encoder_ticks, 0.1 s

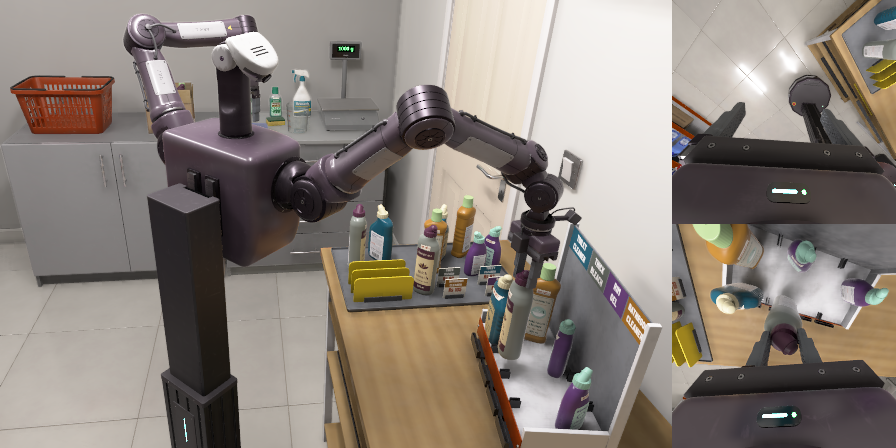R joints -2 136 -34 93 -50 43 -50, 334 -614 309, 0 0 -100, -56 -83 0, 38. L joints -5 145 18 100 -84 55 116, 414 357 477, 0 0 -100, 0 -100 0, 110. Torso joints 924. Base. Camera -762 -888 959, 72 53 -45, 61 -80 3
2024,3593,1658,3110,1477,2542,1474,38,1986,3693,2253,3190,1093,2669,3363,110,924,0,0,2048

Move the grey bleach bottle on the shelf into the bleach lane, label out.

2023,3594,1665,3114,1476,2542,1401,33,1986,3694,2253,3190,1092,2669,3362,110,924,0,0,2048
